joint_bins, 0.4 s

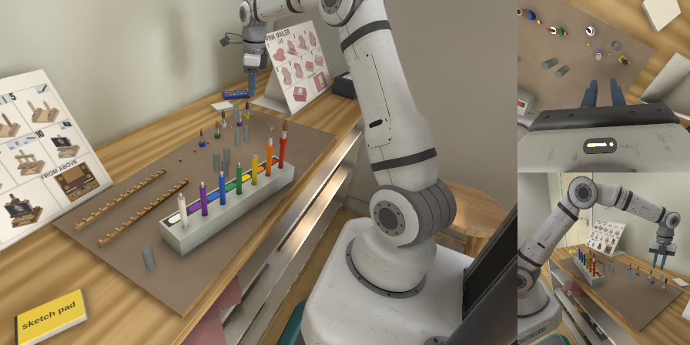R joints 31 34 75 0 71 -57, 591 -313 137, 0 0 -100, 45 -89 -1, 24. Torso joints 345. Base. Camera 111 499 502, 38 -71 -59, -86 -50 5

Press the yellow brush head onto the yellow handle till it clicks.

131 157 94 127 132 107 55 128 128 128 128
